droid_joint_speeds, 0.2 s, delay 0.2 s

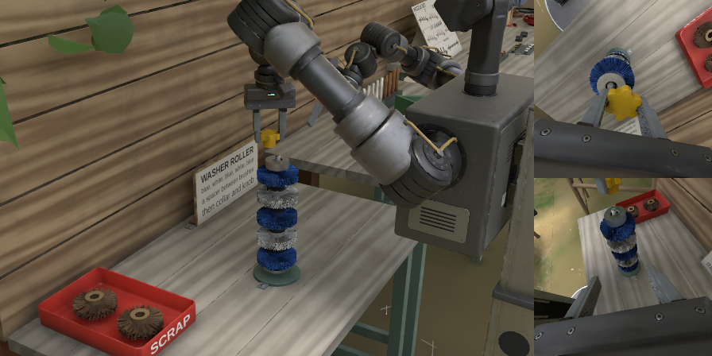R joints 81 46 -55 124 -67 16 -90, 459 -111 349, 7 76 -65, 100 -8 0, 70. L joints 132 12 -112 101 -70 38 131, 486 99 376, 0 0 -100, 73 69 1, 44. Torso joints 701. Camera -326 1299 914, 51 -76 -41, -83 -56 0

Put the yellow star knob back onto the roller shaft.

[-0.02, 0.02, 0.01, 0.02, 0.01, 0.00, 0.00, 0.36, -0.02, -0.01, 0.02, 0.07, 0.03, -0.08, 0.17, 0.69, 0.005]
